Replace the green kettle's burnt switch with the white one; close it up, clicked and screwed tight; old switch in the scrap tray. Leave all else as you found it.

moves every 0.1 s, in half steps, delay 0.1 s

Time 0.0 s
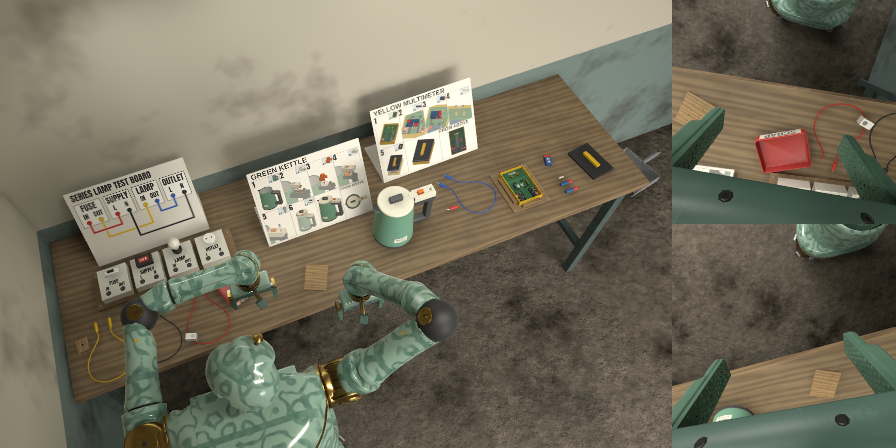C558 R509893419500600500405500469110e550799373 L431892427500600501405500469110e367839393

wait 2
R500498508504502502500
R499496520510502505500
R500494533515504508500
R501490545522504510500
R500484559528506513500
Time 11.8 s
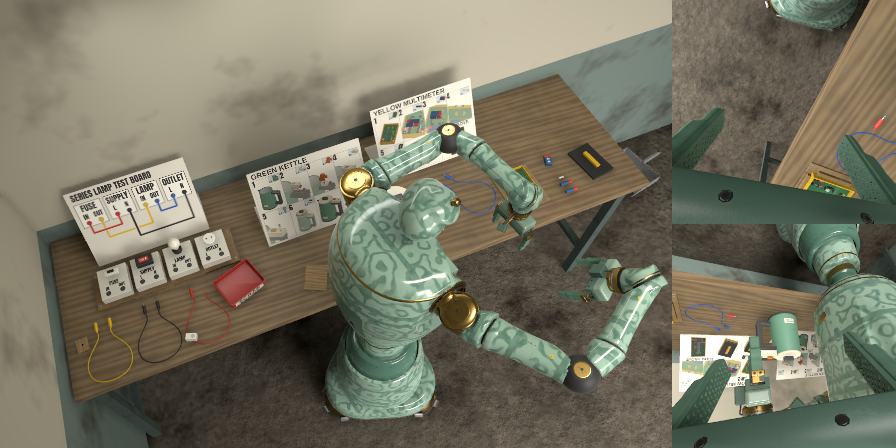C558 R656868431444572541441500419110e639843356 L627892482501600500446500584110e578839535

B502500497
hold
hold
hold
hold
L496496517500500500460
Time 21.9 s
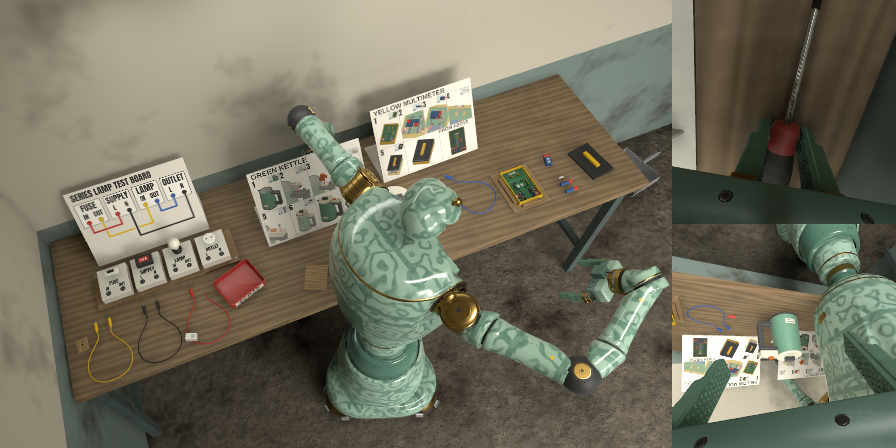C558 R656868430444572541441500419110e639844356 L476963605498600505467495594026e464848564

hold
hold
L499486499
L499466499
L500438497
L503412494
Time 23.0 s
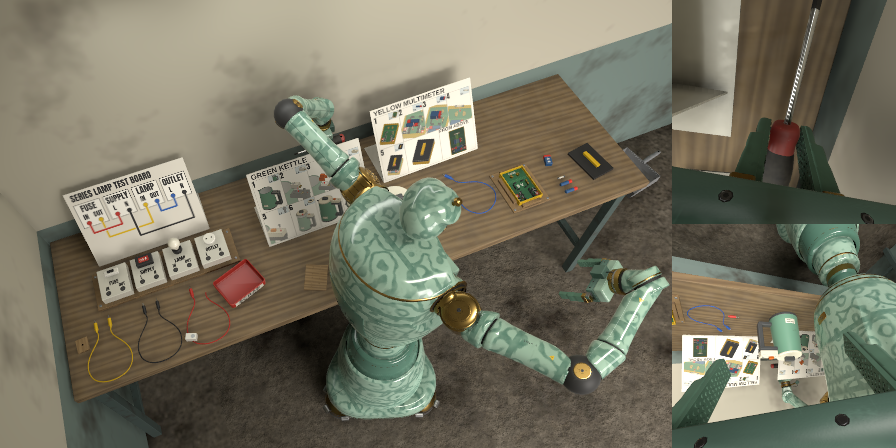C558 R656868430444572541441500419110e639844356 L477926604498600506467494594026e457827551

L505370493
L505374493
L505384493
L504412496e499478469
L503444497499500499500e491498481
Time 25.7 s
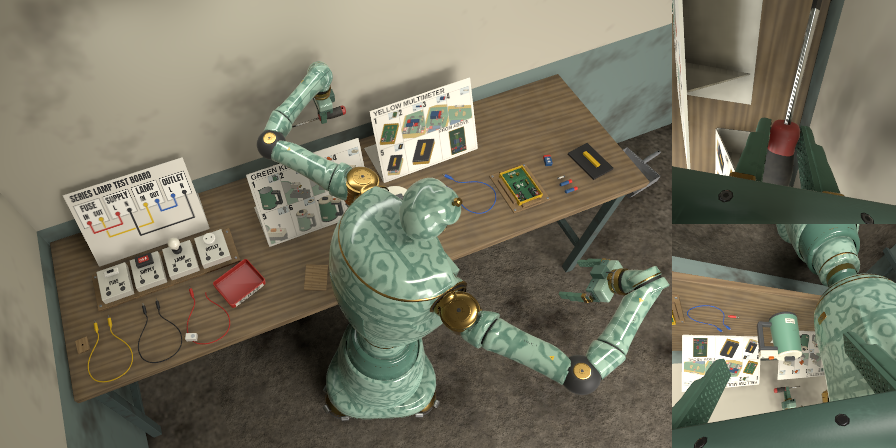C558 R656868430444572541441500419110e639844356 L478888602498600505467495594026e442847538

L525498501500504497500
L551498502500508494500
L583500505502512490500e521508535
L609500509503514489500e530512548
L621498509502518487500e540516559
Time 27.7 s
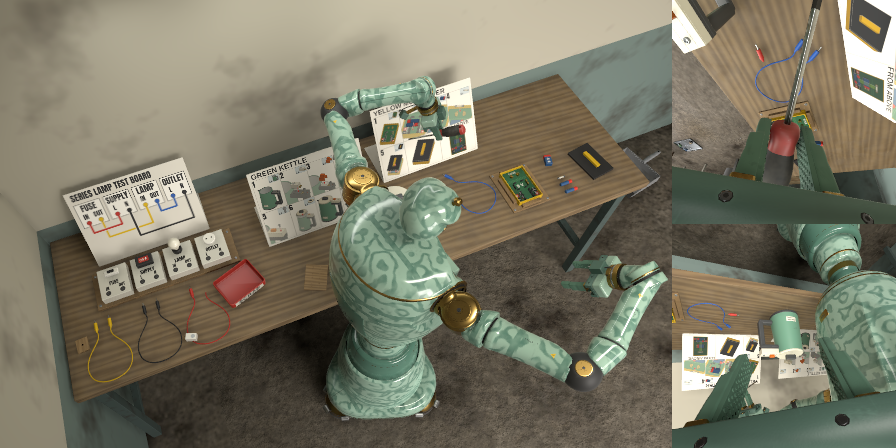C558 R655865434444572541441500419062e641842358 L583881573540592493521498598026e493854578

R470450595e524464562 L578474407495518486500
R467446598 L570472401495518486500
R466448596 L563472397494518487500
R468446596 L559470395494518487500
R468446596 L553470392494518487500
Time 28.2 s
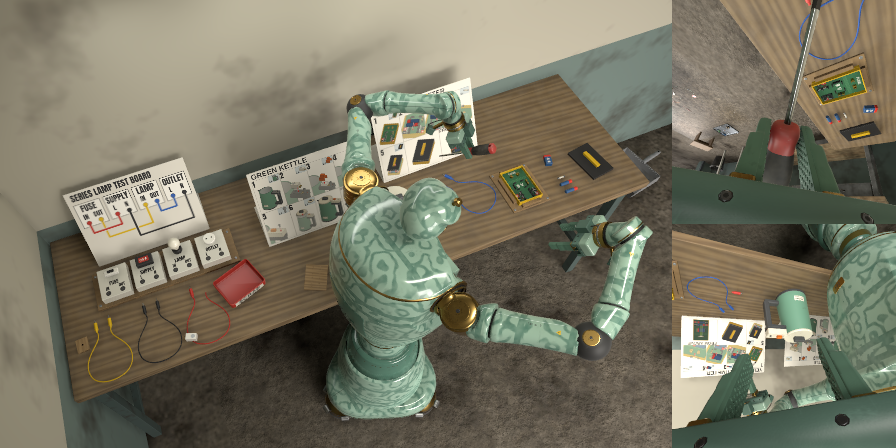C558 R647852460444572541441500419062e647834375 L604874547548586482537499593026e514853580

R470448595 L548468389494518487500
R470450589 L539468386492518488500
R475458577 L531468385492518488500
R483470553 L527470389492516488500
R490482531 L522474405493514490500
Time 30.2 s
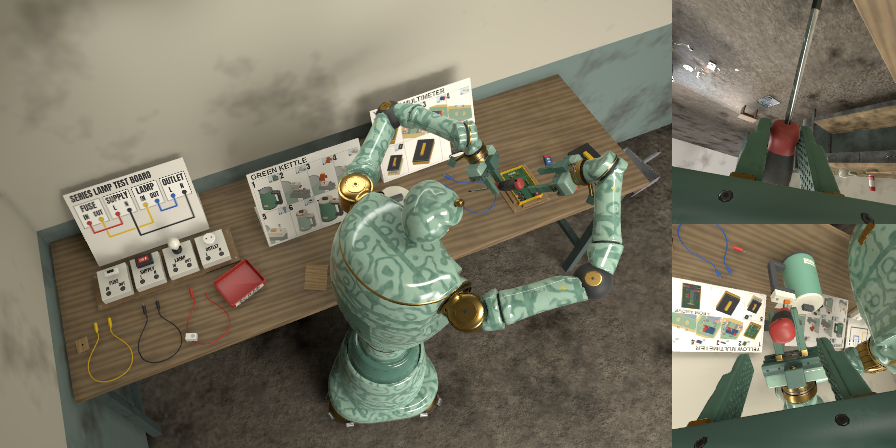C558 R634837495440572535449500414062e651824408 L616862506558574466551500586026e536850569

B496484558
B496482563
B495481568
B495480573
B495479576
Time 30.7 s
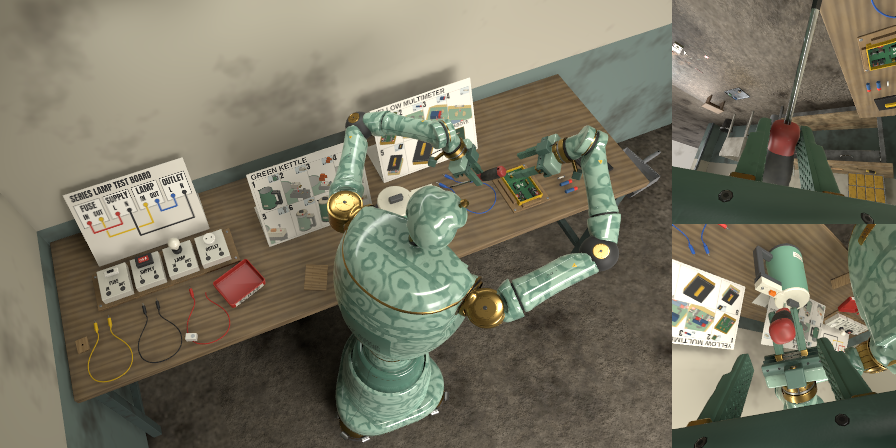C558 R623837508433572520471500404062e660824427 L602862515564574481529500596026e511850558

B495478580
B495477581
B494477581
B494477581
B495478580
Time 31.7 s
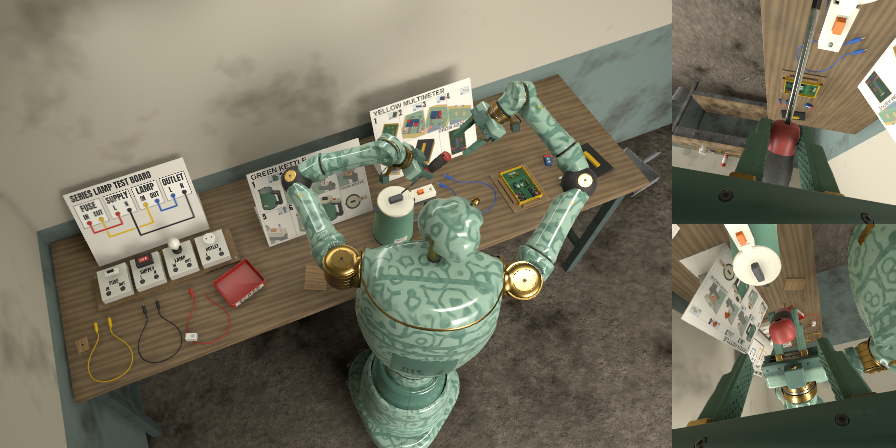C558 R583837528434572479530500405062e659824482 L562862521564574520470500595026e463850505

B496485555
B497486550
B497488542
B497490534
B498493527
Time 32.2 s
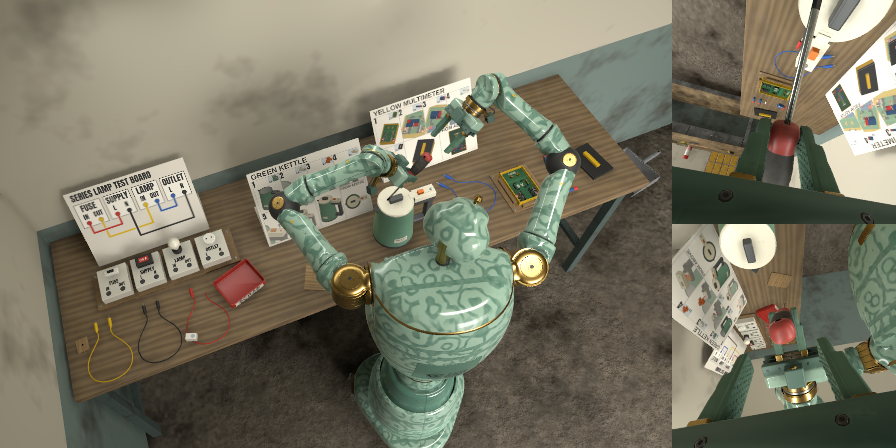C558 R569837529439572467548500412062e652824499 L550862518559574532452500588026e454850482

B499495519
B499497509
hold
hold
L500498497
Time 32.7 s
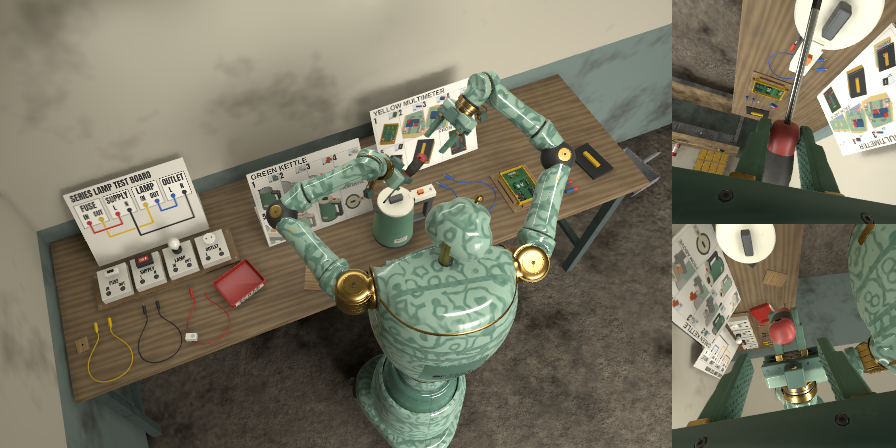C558 R566837528440572464552500414062e649824504 L547862517557574535448500586026e453850475

hold
hold
hold
R501500499
R500510500e500516506 L500510500e497504500
R499528501e499540511 L499528501e494514503
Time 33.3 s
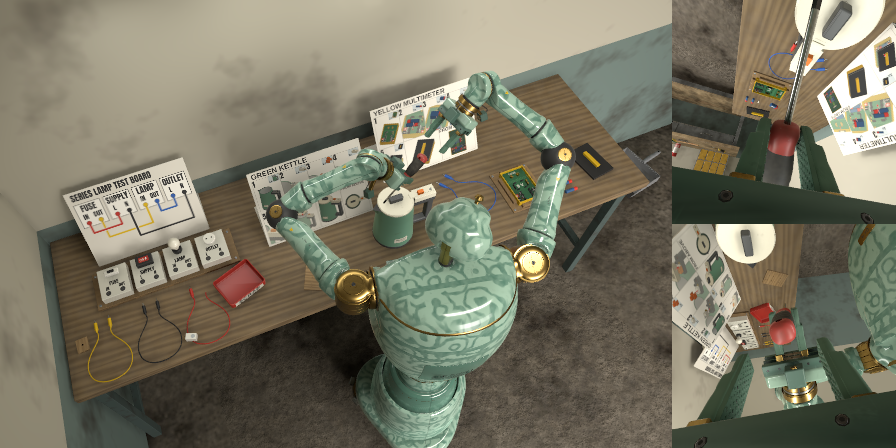C558 R566837528440572464552500414062e649824504 L547863517557574535448500586026e453850475

R500544503e502558517 L499542501e493530504
R500550503e505562517 L500550503e493536504
R500544500e506552513 L500544500e494532505
R499540496e504550513 L500538497e494530505
R500532494e502546511 L499532496e495526507
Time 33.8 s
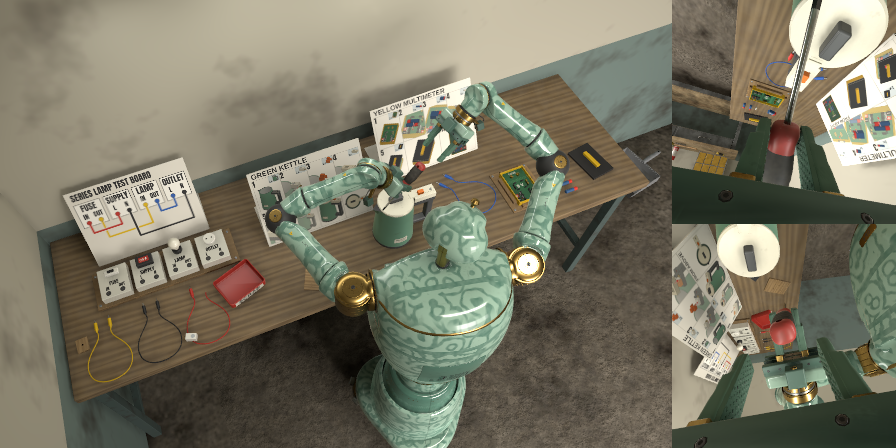C558 R565850529440572464552500414062e650838507 L547875518557574535448500586026e451857476

R502528496e502544511 L500528497e497524508
Re498534510 L502514496e498514507
R502500496 Le499502501
hold
hold
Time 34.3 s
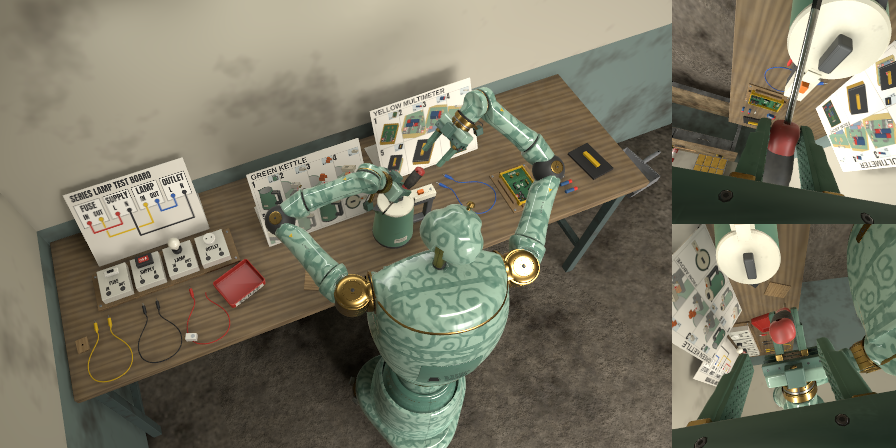C558 R566854528440572464552500414062e650847510 L547879517557574535448500586026e450862477

hold
R499504501
R490514495
R481524488
R471538483
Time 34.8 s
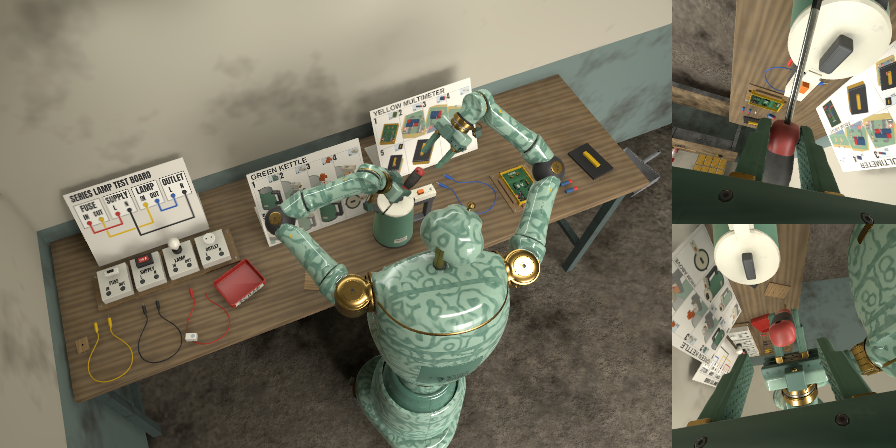C558 R565855528440572464552500414062e651848510 L547880517557574534448500586026e450862477

R464548478499500501500
R463548477
R463544477
R463542477
R466540477
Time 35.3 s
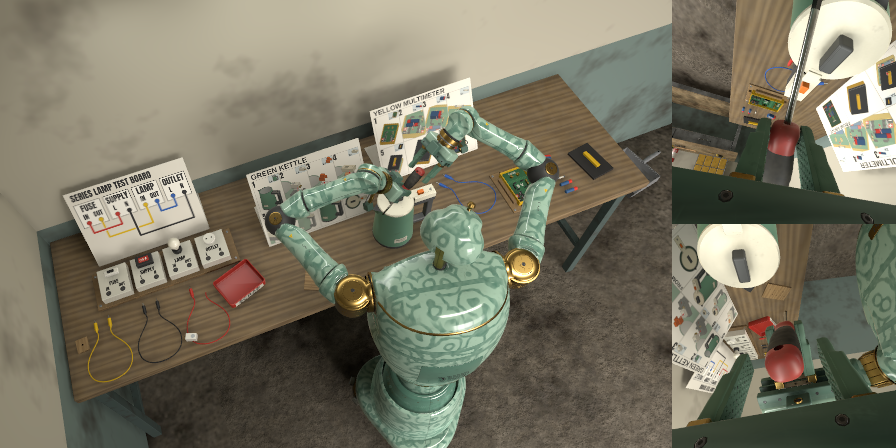C558 R554868522440571464552500414062e649855513 L547880517557574535448500586026e450862477

R473532482
R482522486
R493510493
R497502497
hold
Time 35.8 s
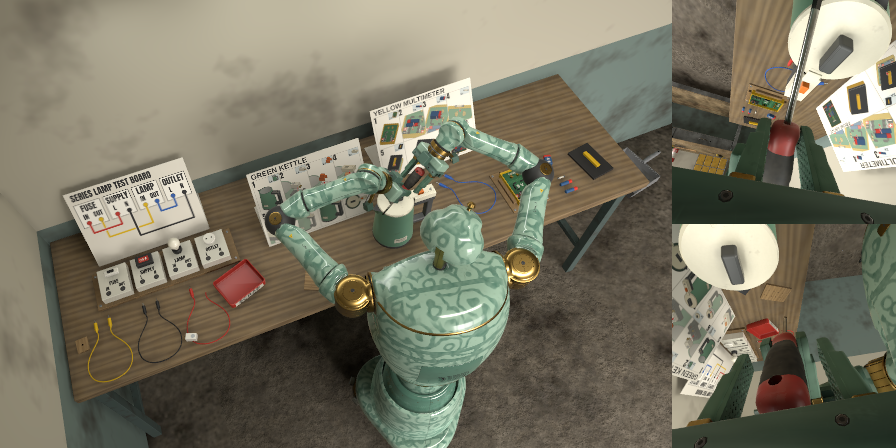C558 R549875519440571464552500414062e646858514 L547880517557574535448500586026e450862477

R500500500500500500460
R501498499500500500460
R501498499500500500460
R501498499500500500467
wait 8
L500500497500500500520
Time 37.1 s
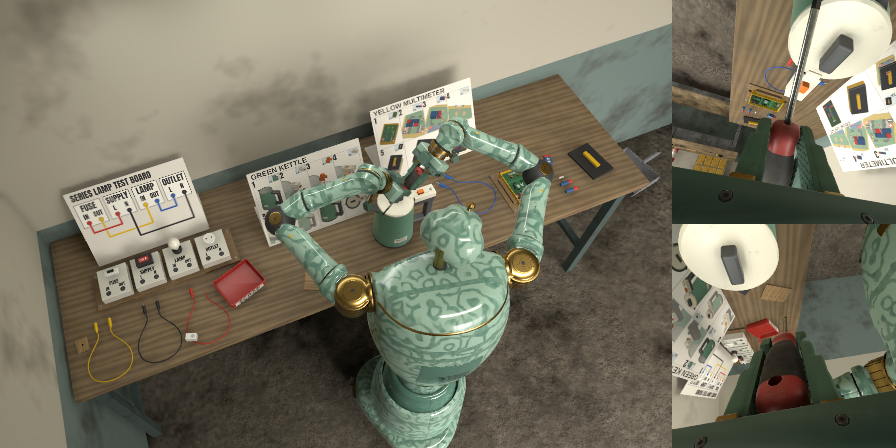C558 R549875519440571463552500414032e646858514 L547879517557574535448500586026e450862477

hold
hold
L500498500
L494492497
L488482492
L478470485503504503500
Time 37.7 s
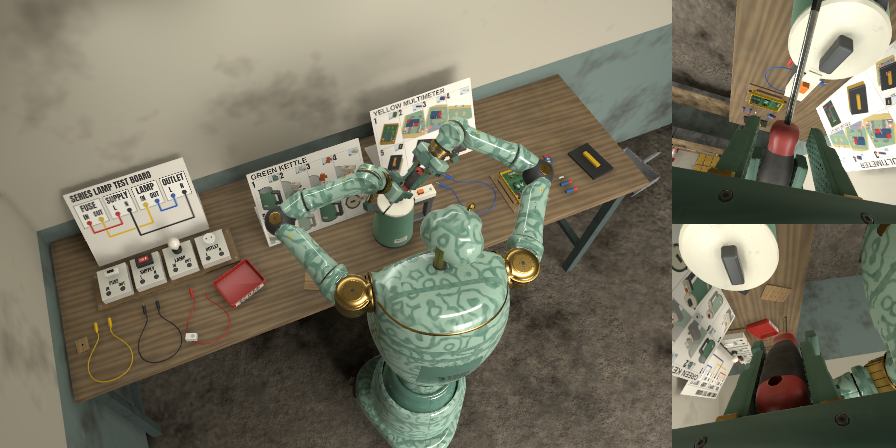C558 R549875519440571463552500414032e646858514 L546879517557574534448500586046e450861477

L468462480505510506500
R500496500501504499500 L471470486514522512494
R504494504505512493500 L482490498524540521500
R511492515505524485500 L493510507534554529500
R521490527508538476500 L499522511538562533500
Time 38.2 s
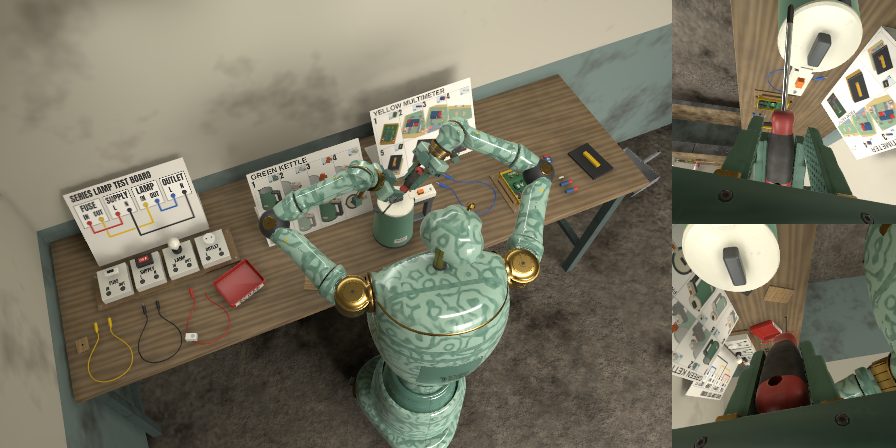C558 R549874519440573467548500412032e647857514 L540872514556576533465486593040e447859473

R528490534510548469500 L502528511538566533500
R535490538509554465500 L502528511538568533500
R536492540506554462500 L501526513537568531500
R539492540503556462500 L502526514537570531500
R539490537499556463500 L504528513535572530500
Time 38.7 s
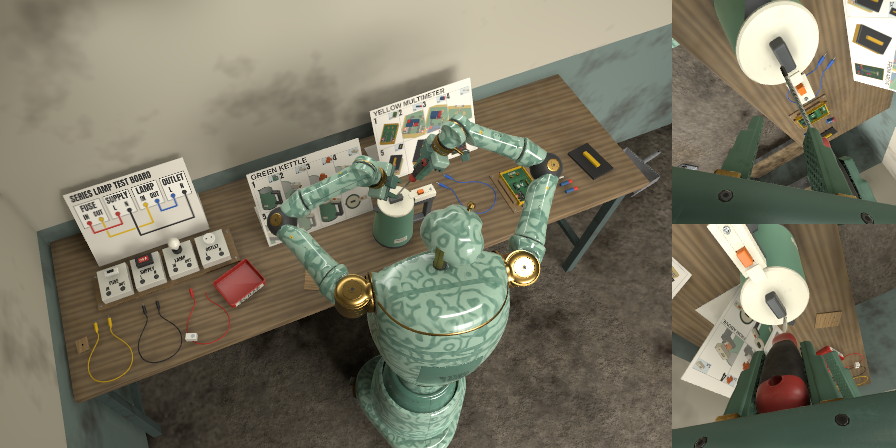C558 R557872529457590496505498400032e647843509 L540879518550582528532453582040e452866479

R539490534493556463500 L501526513534572529500
R540490532490554463500 L501526513531572528500
R537490529489550467500 L501528513530572527500
R531490523489542473500 L504526513531574526500
R521494514491530481500 L504526513530576524500
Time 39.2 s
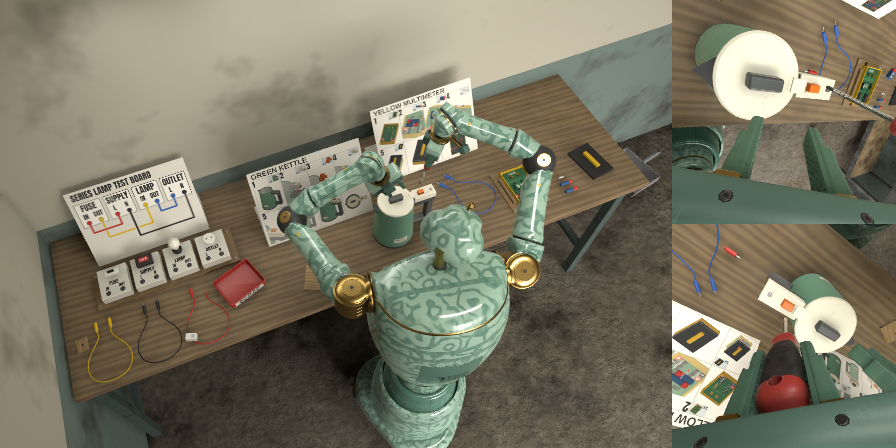C558 R568870538490599504455499411032e637830505 L540887522543588522585453524040e458873485

R511496506496516490500 L502526511527576524500
R504498502499506496500 L501526513526576522500e530534516
L501526513526578522500e532536514
L502526511524578521500
L502524511523576520500
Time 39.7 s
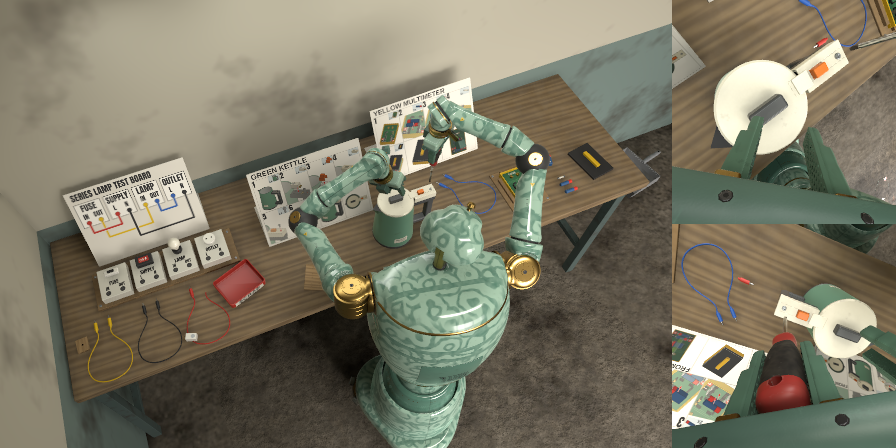C558 R571869540500600500442500419032e632828505 L541895526536592516583477450040e466882489

L502524511520574519500
L501520510516562515500
L501514507511544509500
L500508503507524505500
L500502500503510503500
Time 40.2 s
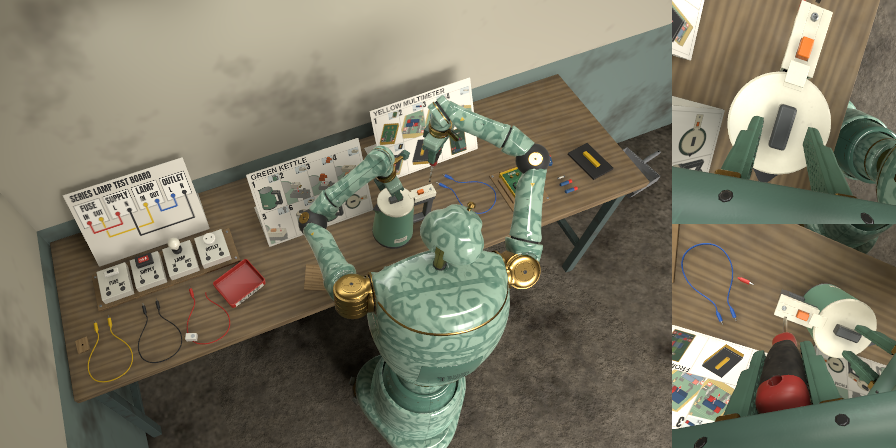C558 R571869541500600500442500418032e632828505 L541901529529595511540498409040e473888491

hold
hold
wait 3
L500498497
hold
L500498497
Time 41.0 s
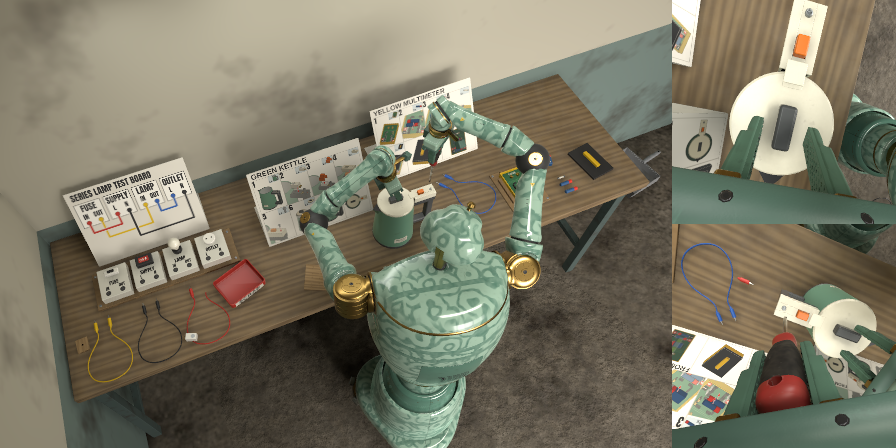C558 R571869540500600500442500418032e633828505 L541901529528595511536500407040e473888491

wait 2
R501500499 L501508499
R503500497 L504520499
R504502496 L504530499500502500500
R504500496 L504534499e509538492
R503500497 L501528499
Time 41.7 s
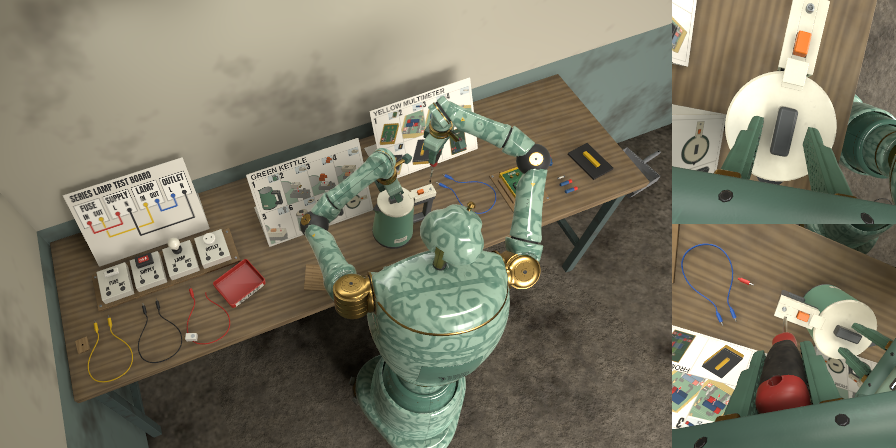C558 R571870540500600500442500418032e633828505 L541905529528595511536500407040e474891491

L500520497
hold
hold
hold
L501500499500500500460
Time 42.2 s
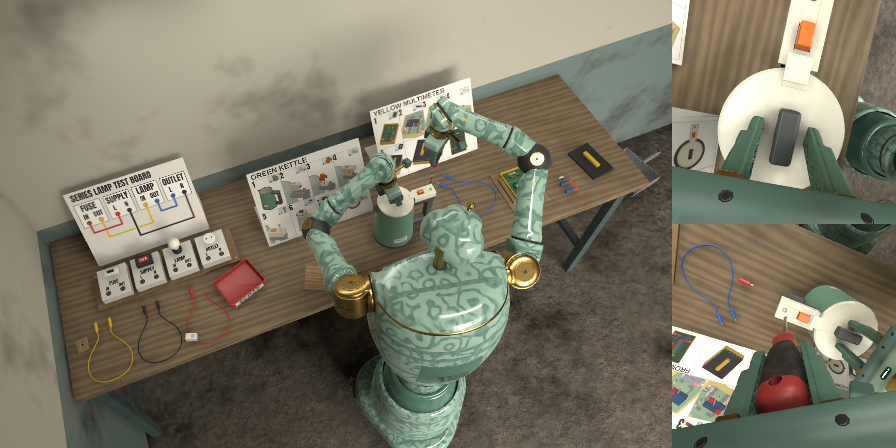C558 R572870540500600500442500418032e634828505 L542910529528595511536500407040e475896489

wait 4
L500500500
hold
L500502500
hold
hold
R501508499500508500500
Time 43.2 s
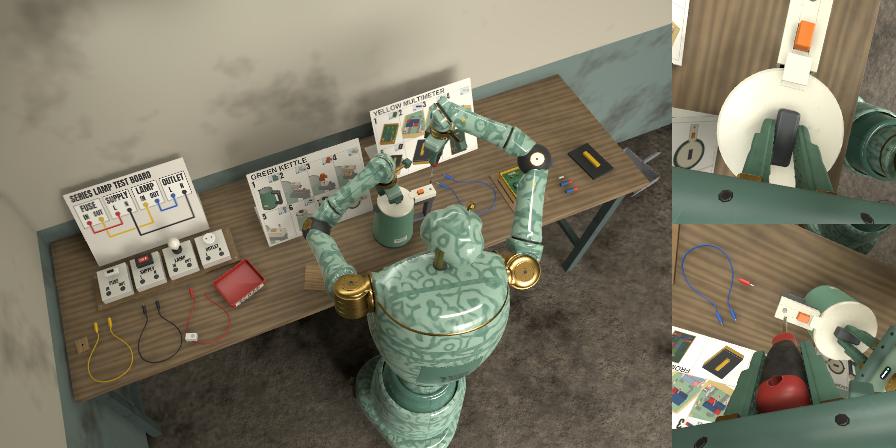C558 R572870540500600500442500418032e634828505 L542910528529595511536500407019e475896489

R503516497500518500500
R503526497500526500500
R504532496499530501500
R503528497499522501500
R501518499500510500500
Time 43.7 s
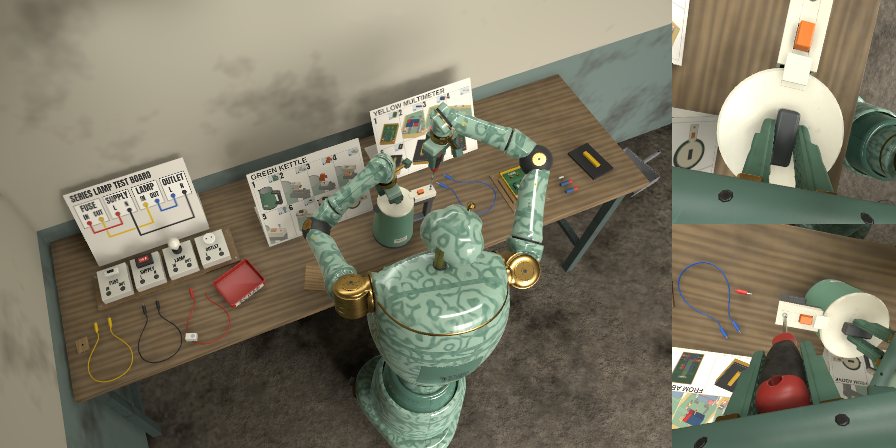C558 R573876539500600500427499432032e636831506 L542910529529595511536500407019e475896489

R500510500
R500508497
R500508500
R500508500
hold
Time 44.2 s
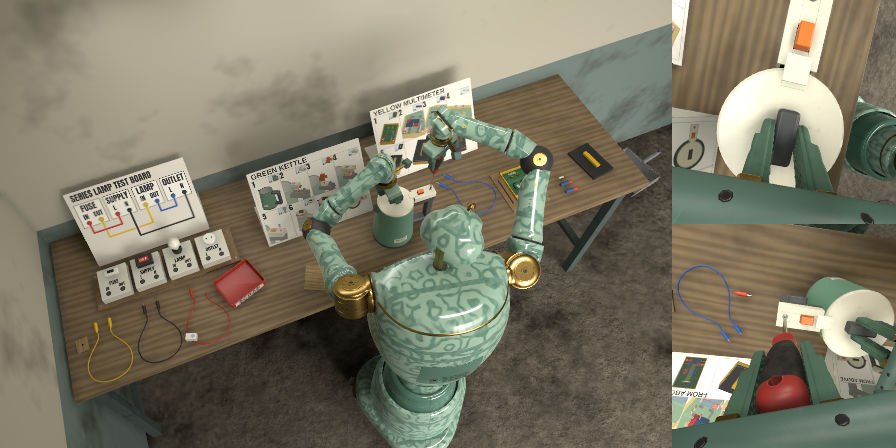C558 R573878539500600500425500434032e637832507 L542910529529595511535500407019e475896489

hold
R500506500
R500504500499492501500
R500502500499450501500
R499502501500406500500
R499502501499388499500
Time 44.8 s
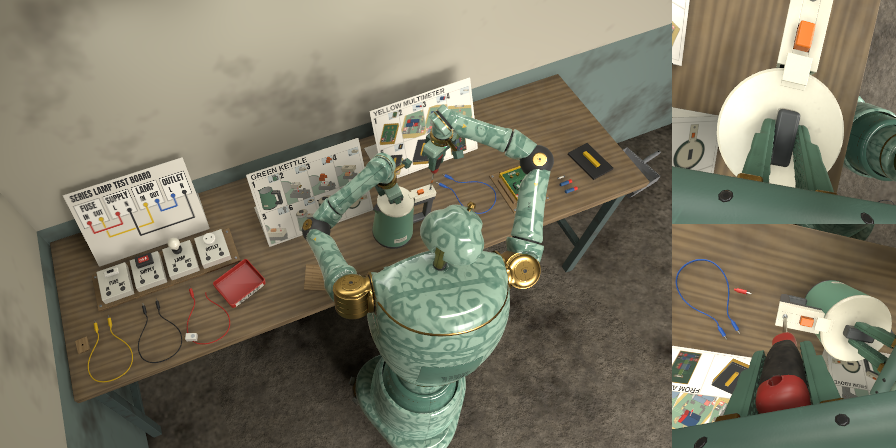C558 R573878539500600500436500423032e637832507 L542910529529595511536500407019e475896489

R499502501499382499500
R499502501499380499500
R497502500499382499500
R499502499500382500500
R499500499499382501500
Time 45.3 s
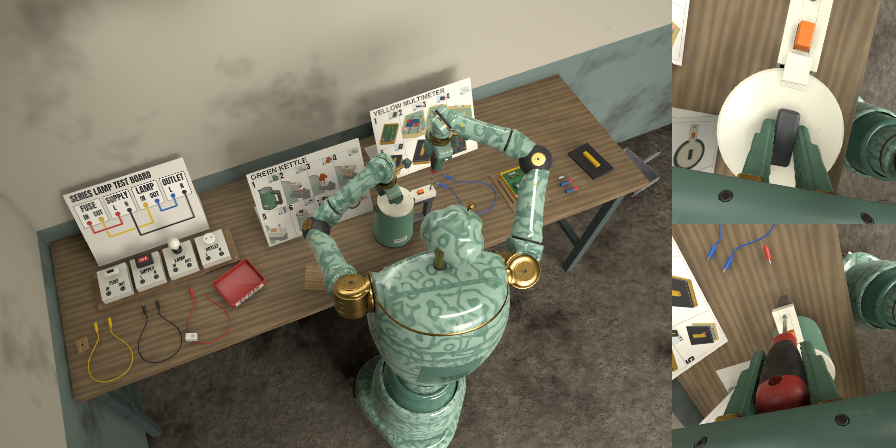C558 R572878540500600500538500408032e636831506 L542910529529595511535500407019e475896489

R499500499497382500500
R497500497499382499500
R497500497499382499500
R500500497499382499500
R500500497499382499500
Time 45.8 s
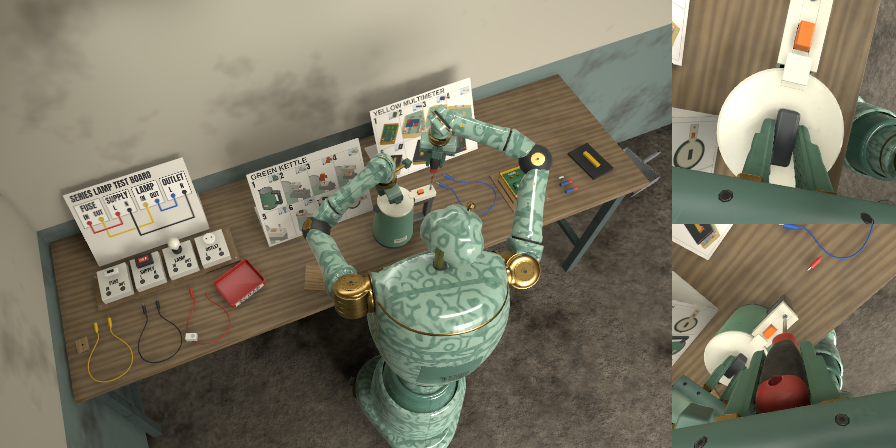C558 R571878540500600500600500492032e635830506 L542910529529595511536500407019e475896489

R500500497499382499500
R500500497499382499500
R503500497499382499500
R503500497500382500500
R503500497499380499500
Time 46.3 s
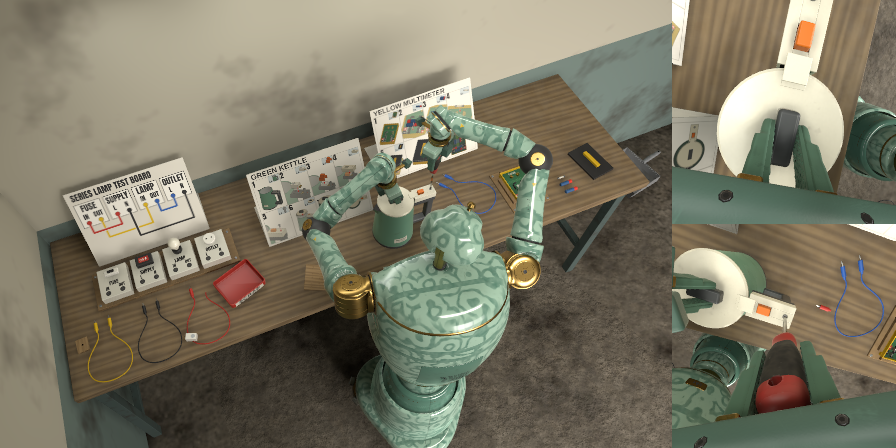C558 R571878539500600500562500579032e635829505 L542910529529595511536500407019e475896489

R501500499499382499500
R501500499499382499500
R501500499499382499500
R501500499500380500500
R503500500500380500500
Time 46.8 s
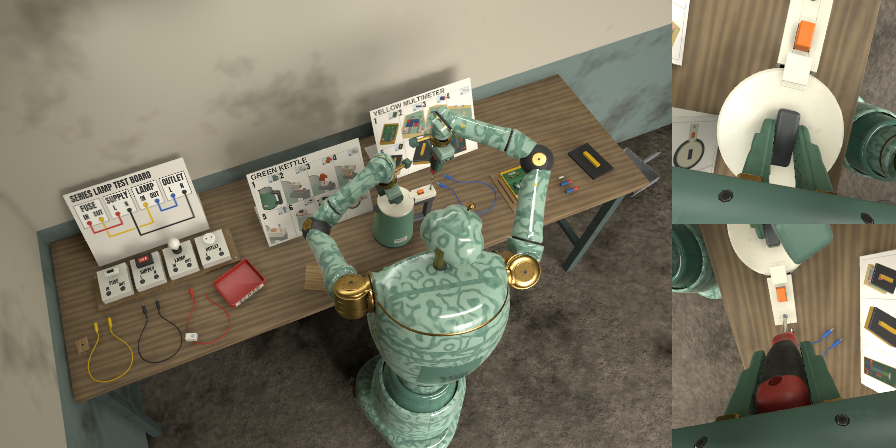C558 R572878539500600500448500585032e636829505 L542910528529595511536500407019e475896489

R503500500499380499500
R501500501499382499500
R501500501499390499500
R500500500499430499500
R500500500500474500500
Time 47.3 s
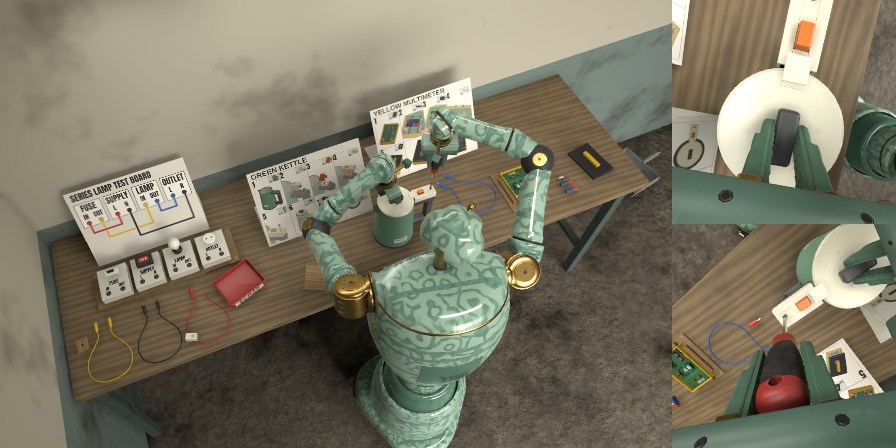C558 R572877539500600500400500494032e636828505 L542910528529595511536500407019e475896489

R501500499500494500500
hold
hold
R499494499
R499488499499506499500
